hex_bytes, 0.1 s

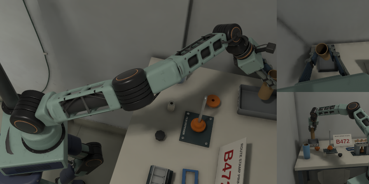R 460 939 701, 70 71 -5, -6 -1 -100, 42. Base. Camera 1116, 0 83 56, 100 1 0

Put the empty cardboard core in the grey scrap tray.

76880689D800800800B66800800800
